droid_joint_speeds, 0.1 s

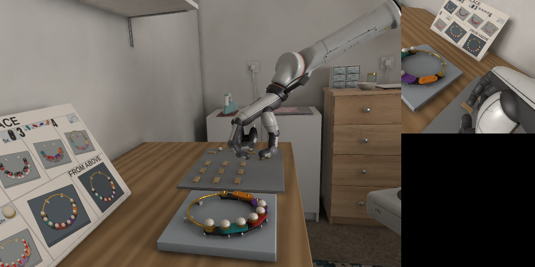R joints 29 -8 125 29 42 -54, 534 -125 75, 4 22 -98, 99 -15 1, 10, tips 24 45 154, 25 89 157, 9 63 104, -14 58 93, -31 56 84. Torso joints 343. Base. Camera 812 626 334, -17 -96 -22, -98 18 -6

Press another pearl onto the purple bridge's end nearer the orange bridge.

[0.65, -0.12, 0.10, -0.04, -0.06, 0.14, 0.93, 0.000, 0.000, 0.000, 0.000, 0.000, 0.000, 0.000, 0.000, 0.000, 0.000, 0.000, 0.000, 0.000, 0.000, 0.000, 0.000, 0.000, 0.000, 0.00]
